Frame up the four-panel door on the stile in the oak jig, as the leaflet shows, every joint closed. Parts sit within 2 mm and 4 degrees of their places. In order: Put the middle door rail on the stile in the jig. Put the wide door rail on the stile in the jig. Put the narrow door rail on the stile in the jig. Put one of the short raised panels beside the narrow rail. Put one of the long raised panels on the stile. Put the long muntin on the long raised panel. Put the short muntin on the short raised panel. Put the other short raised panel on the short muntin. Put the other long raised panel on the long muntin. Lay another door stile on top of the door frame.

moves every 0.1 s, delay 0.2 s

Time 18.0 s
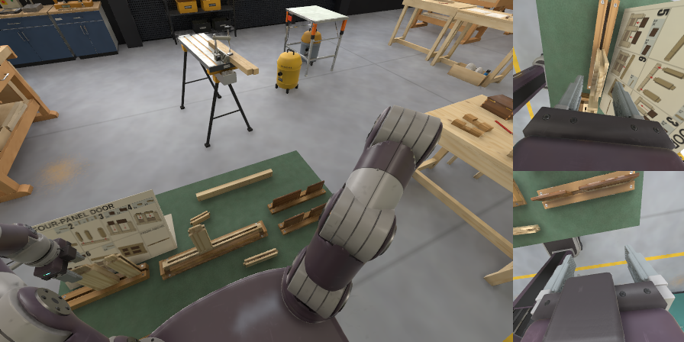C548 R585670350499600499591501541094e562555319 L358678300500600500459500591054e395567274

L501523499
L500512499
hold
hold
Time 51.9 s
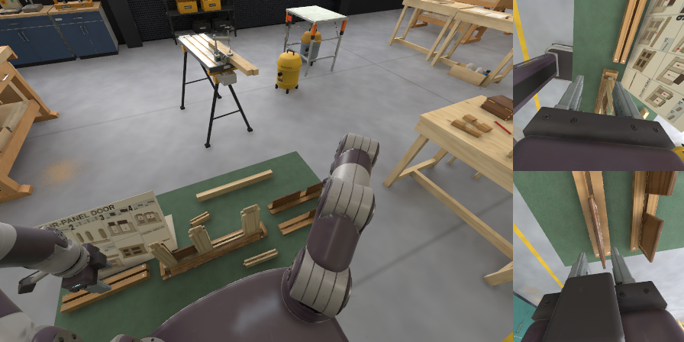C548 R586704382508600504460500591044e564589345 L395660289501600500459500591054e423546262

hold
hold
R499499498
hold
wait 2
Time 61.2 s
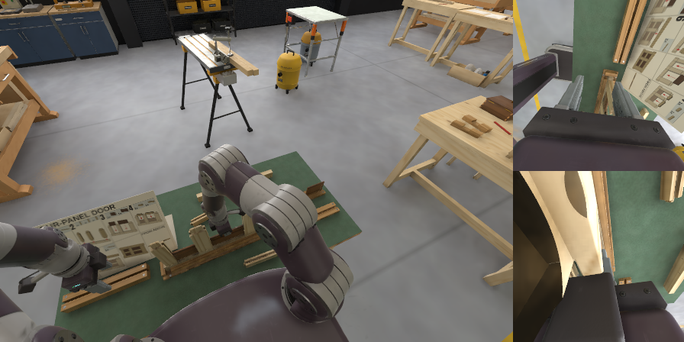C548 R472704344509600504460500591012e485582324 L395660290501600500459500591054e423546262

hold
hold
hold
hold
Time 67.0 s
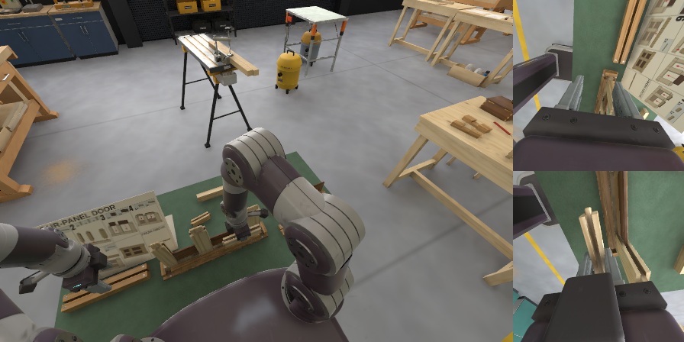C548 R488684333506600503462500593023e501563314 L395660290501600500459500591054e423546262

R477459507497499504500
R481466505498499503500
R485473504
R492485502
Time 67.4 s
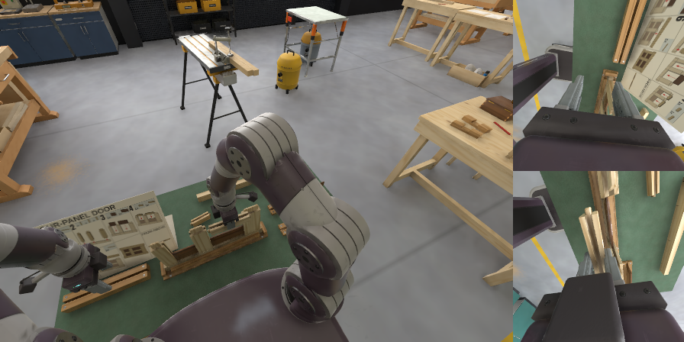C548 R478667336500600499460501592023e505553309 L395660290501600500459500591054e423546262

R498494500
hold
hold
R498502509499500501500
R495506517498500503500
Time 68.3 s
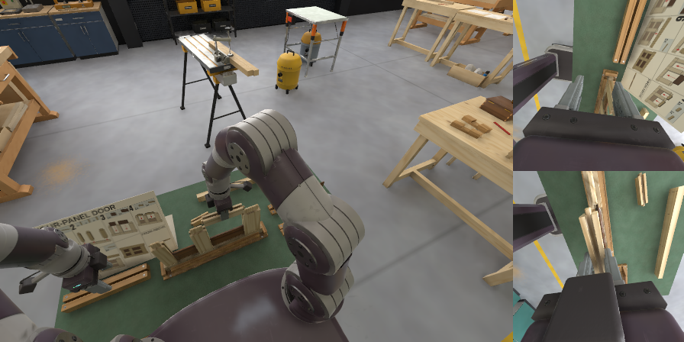C548 R473664342497600496460503592023e504553312 L395660290501600500459500591054e423546262

R501512499
R501512499
R501513499
R501513500
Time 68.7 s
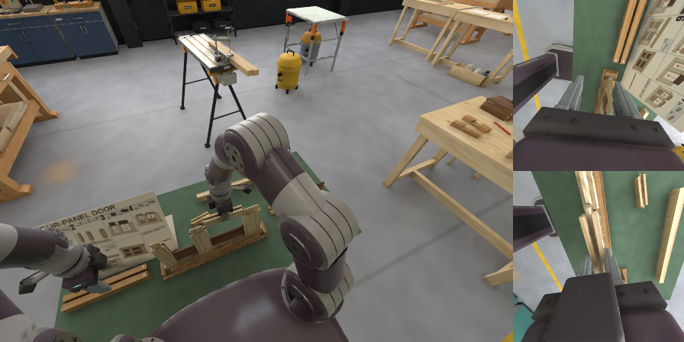C548 R472670344495600495460502592023e502557315 L395660290501600500459500591054e423546262

R501513499
R502512499
R502507499
hold
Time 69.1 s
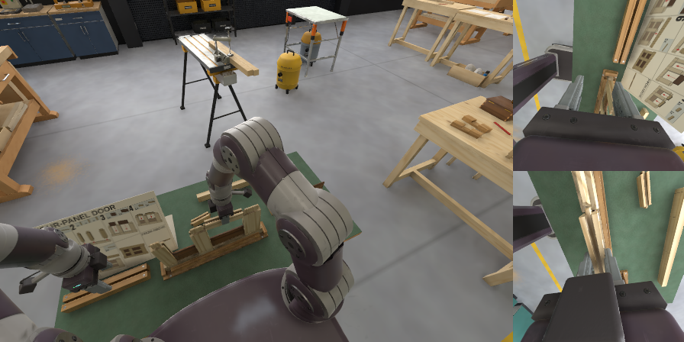C548 R472677343495600495460503592023e500561318 L395660290501600500459500591054e424546262

hold
R500509499501500498500
R500521499502500495500
R500531499502500496500
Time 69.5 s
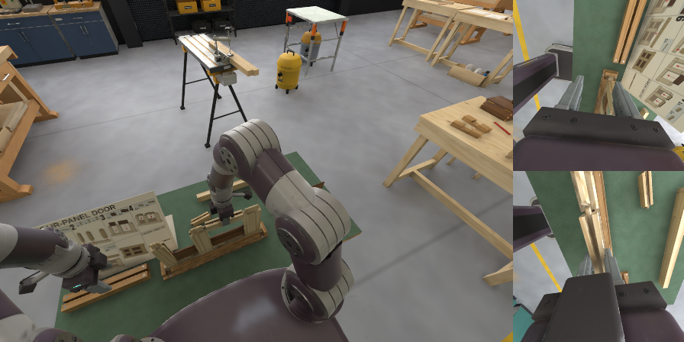C548 R472679344495600496460502592023e498563319 L395660290501600500459500591054e423546262

R500535499
R501534499
R502529499e488521513 Le500501500
R502522500
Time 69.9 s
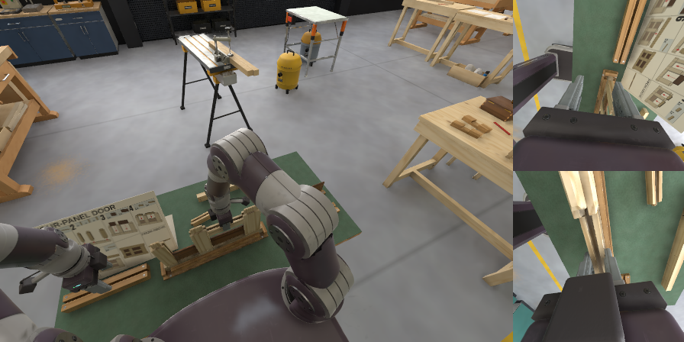C548 R472692343501600497460503592023e493573323 L395660290501600500459500591054e424546262

R502517499
R501509499
hold
hold
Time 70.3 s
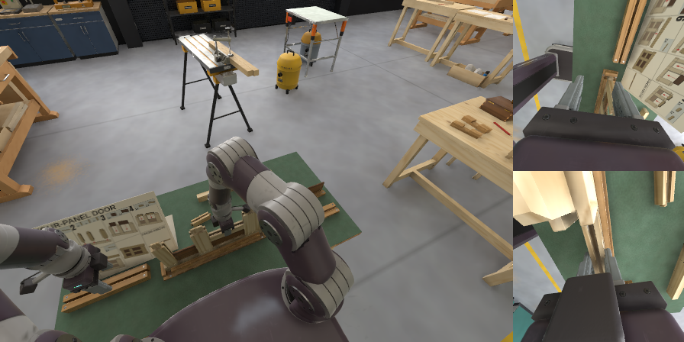C548 R472700344500600498460502592023e490578326 L395661289501600500459500591054e424547262

hold
R501503499499500500531
R502501499
R501499499500500500500
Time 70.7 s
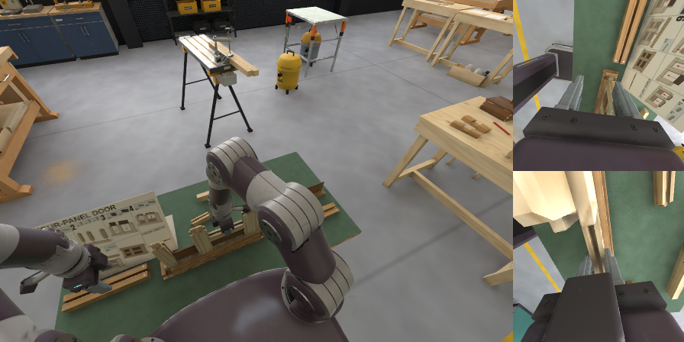C548 R472700344500600498460502592023e489578326 L395661290501600500459500591054e423547263

R501497499
hold
hold
hold
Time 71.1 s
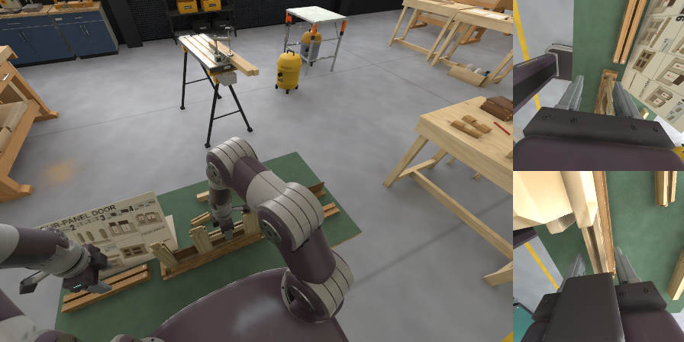C548 R472701343500600497460502592054e490578326 L395661289501600500459500591054e424547262

hold
R501486499
R501472499
R501460499
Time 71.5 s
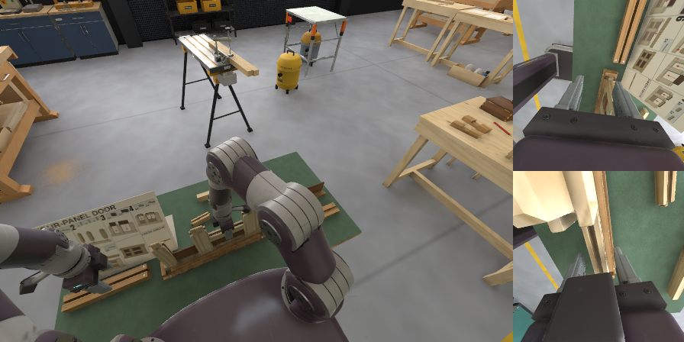C548 R472701343500600497460502592054e490578326 L395661290501600500459500591054e424547262

R501457499
R501461500
R501471500
R501492500
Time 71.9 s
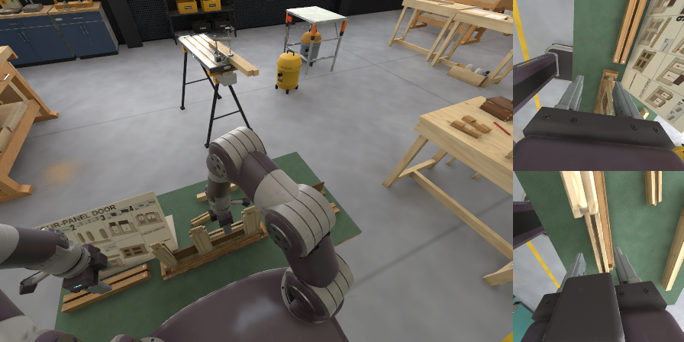C548 R472686343500600498460502592054e494567321 L395661289501600500459500591054e424547262

R501509499
R501512499
hold
hold
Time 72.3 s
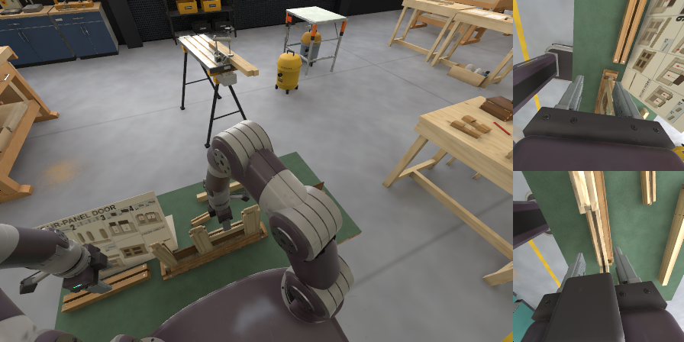C548 R472682343500600497460502592054e496564319 L395661290501600500459500591054e423547262

hold
hold
B501500501
B508495509
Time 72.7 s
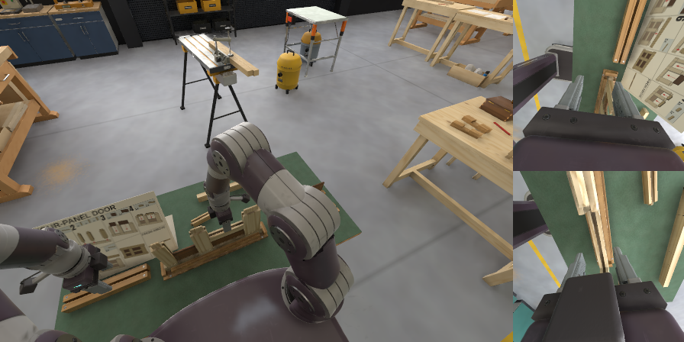C548 R472683343500600497460502592054e495564320 L395661289501600500459500591054e424547262

B521488523
B535481538
B544477547
B545476548
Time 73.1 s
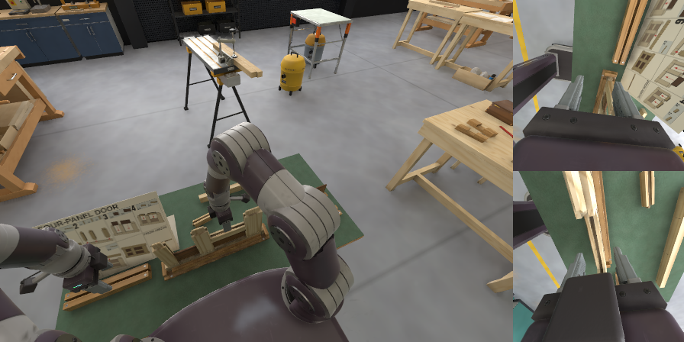C548 R472683345500600498460502592054e495565323 L395661291501600501459500591054e424547265

B539479542
B528485530
B513493515
hold
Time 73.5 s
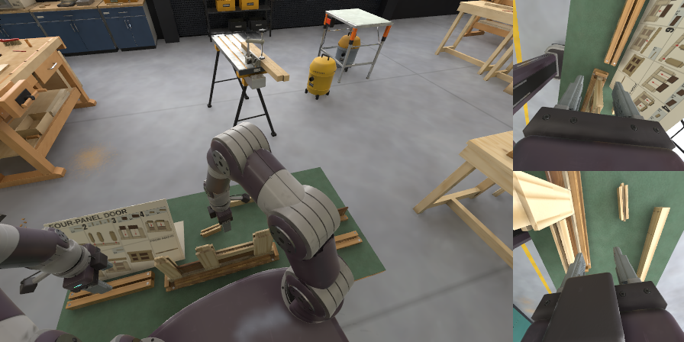C549 R472684342500600497460503591054e495564317 L395661289501600499459501591054e423547259

hold
hold
hold
hold
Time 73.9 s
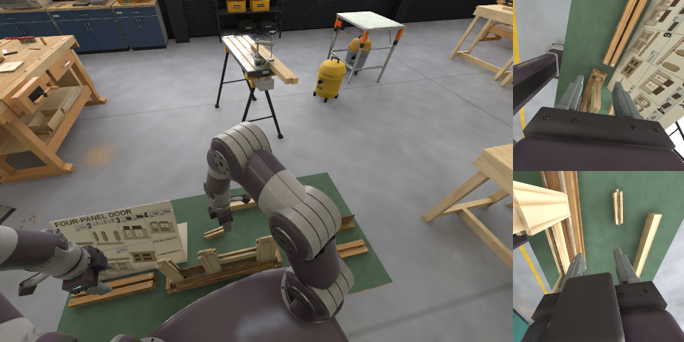C548 R472683343500600498460502591054e495564320 L395660289501600501459500591054e424547262

hold
hold
hold
hold
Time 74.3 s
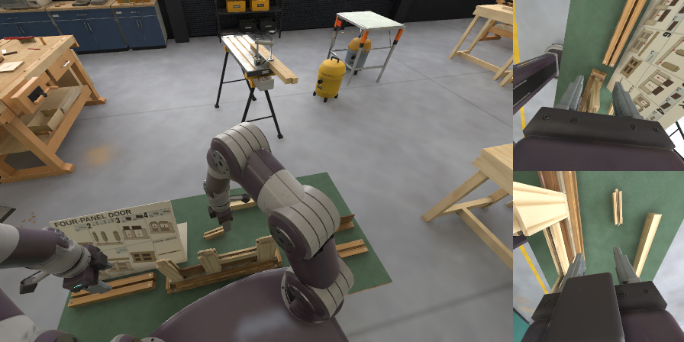C548 R472683343500600497460503592054e495564319 L395661289501600500459500591054e424547261

hold
R494511505 L499499496
R487523510 L498499491
R482532514 L496499488
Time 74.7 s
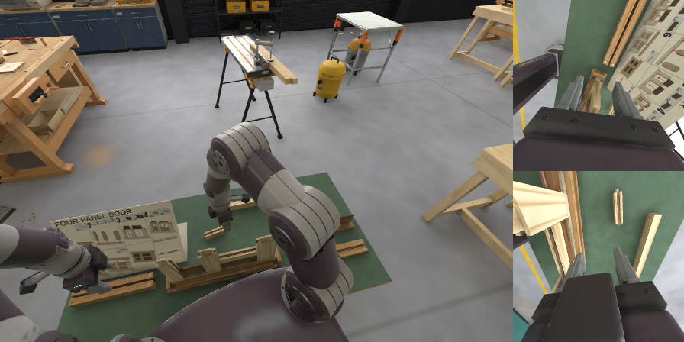C548 R472683343500600497460502592054e495564320 L395661290501600500459500591054e424547262

R479537516 L496499488
R478539516501500501500 L496499488
R477539517502500501500 L497500489
R479537515 L497499490
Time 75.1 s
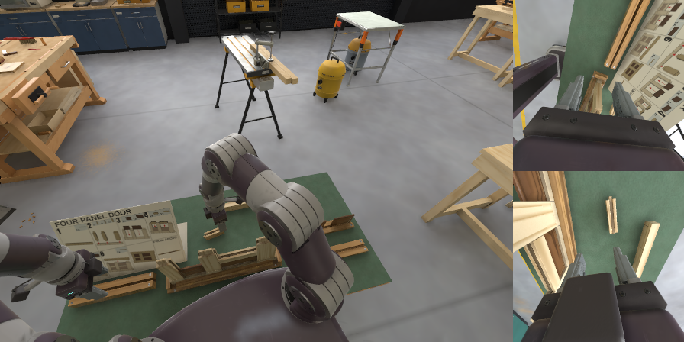C548 R464698350501600497460503592054e487582327 L393661285501600500459500591054e423546259

R483533513 L498499491
R488528510 L498499491
R493522506 L499499492
R497513502 L500499495
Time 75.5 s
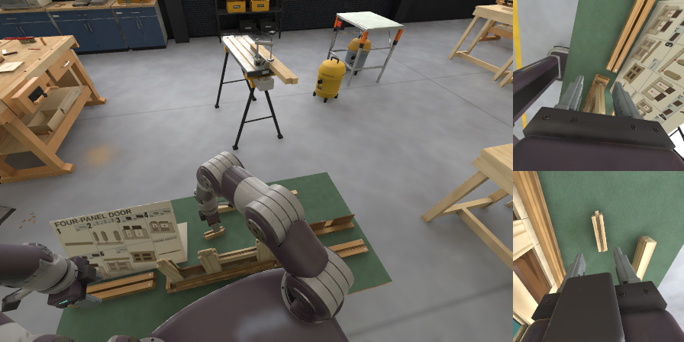C548 R457711355501600498460502592054e482594330 L392661281501600500459500591054e423546258

hold
L501499499
hold
hold
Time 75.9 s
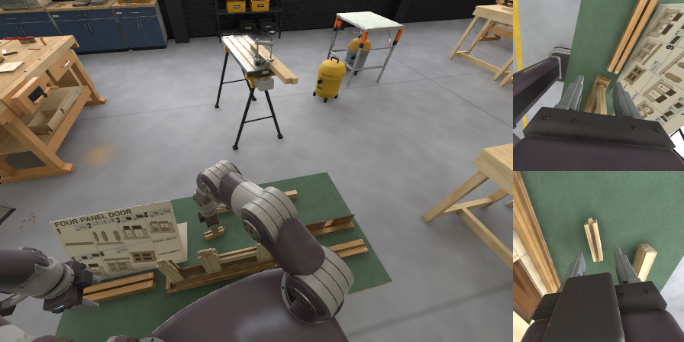C548 R454717357500600498460502592054e481601331 L391661279501600500459500591054e422546257

hold
L502499500
L503498500
hold
L502499500
hold
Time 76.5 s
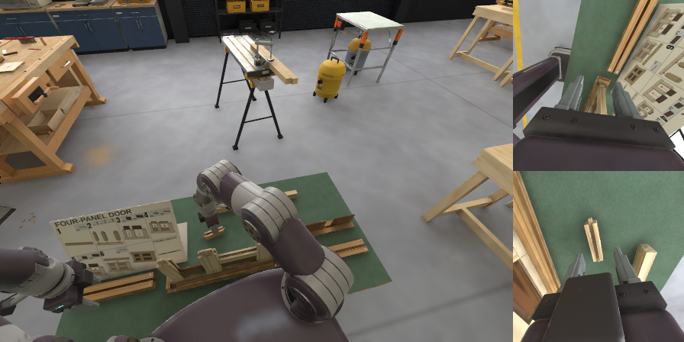C548 R454717357500600499460501592054e481601331 L391661279501600500459500591054e423546257

hold
R502511496
R502522493500501500500 L501499499
R502526494
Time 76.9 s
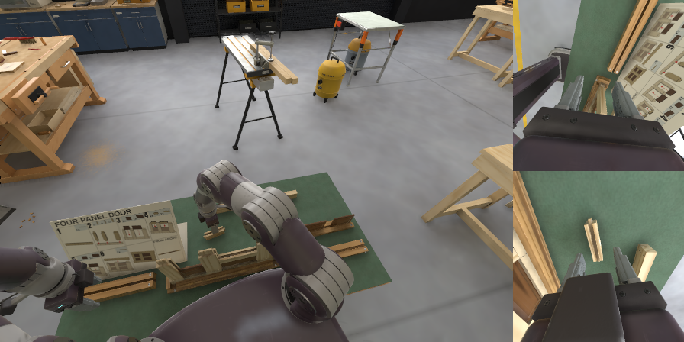C548 R454719356500600499460501592054e481602331 L391661280501600500459500591054e423546257

R501523498
R501520499
R501515500
R501508500501500500500
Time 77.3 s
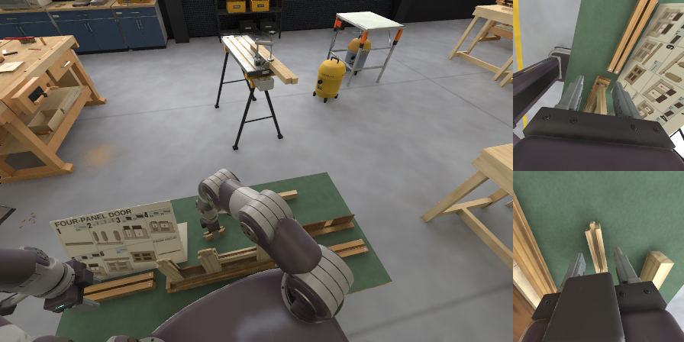C548 R455728355501600498461502592054e480610331 L391661280501600500459500591054e423546257

hold
R501499499
hold
R501499499500500500460
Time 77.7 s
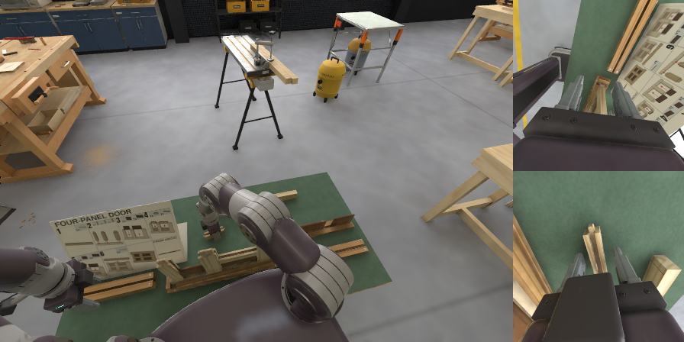C548 R455732355501600499461501592054e479614331 L391661279501600500459500591054e423546257

R501499500500500500460
R501499500500500500460
R501499500500500500477
hold
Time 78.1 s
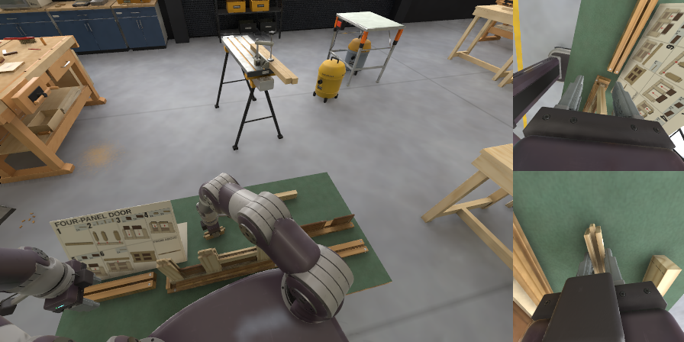C548 R455732355501600499461501592023e479614331 L391661280501600500459500591054e423546257

R501499499
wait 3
R501487499
R501473497500501501500
R498460491
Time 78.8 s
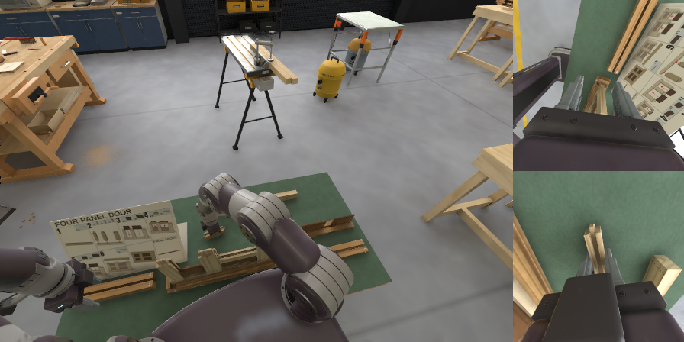C548 R455731355501600499461501592023e479614331 L391661279501600500459500591054e423546257

R496454483500502500500
R493451476499503499500
R492451471499504499500
R491451468499504500500
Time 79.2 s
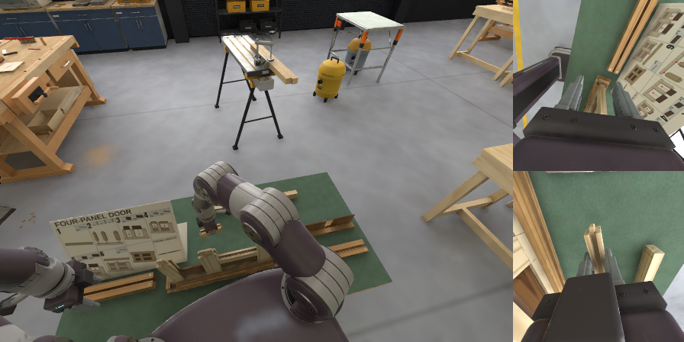C548 R453715350500600500463500593023e479599328 L391661279501600500459500591054e423546257

R491452467499504500500
R491453467499505500500
R491452467499505500500
R491452466499504500500
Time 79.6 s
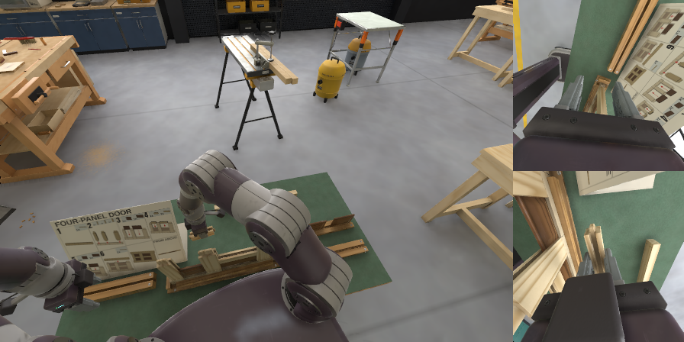C548 R449695338500600500468500595023e479580318 L391661280501600500459500591054e423546257

R491452466499504500500
R491455468499504500500
R492459472499503500500
R493466477499502500500
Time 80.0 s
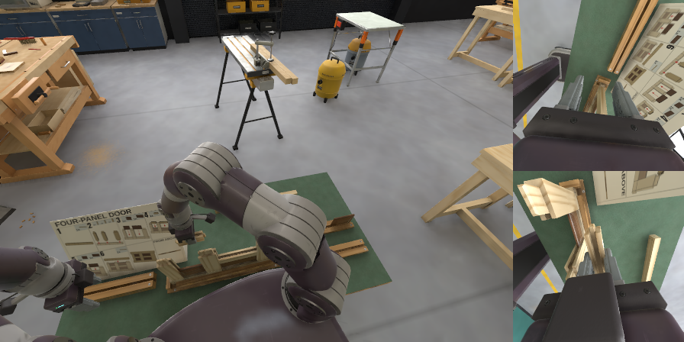C548 R445676324499600500475500597023e483565306 L391661280501600500459500591054e423546257

R496474482
R498485489
R500494495
hold
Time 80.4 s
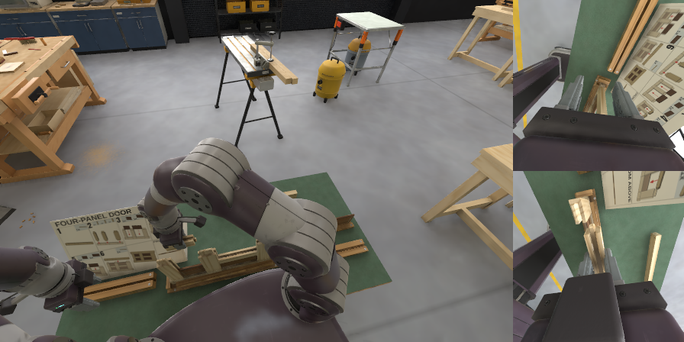C548 R442663316499600500477500597023e487556298 L391661280501600500459500591054e422546257

hold
hold
hold
R502499500
hold
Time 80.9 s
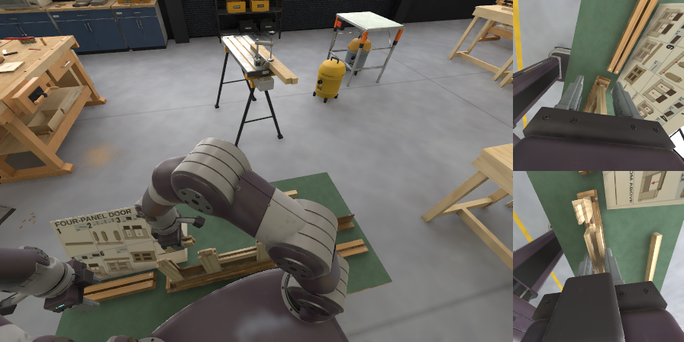C548 R442663315499600499477500597023e488555297 L391661280501600500459500591054e423546257

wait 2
R504502491
R506506483
R506510484
R504513491
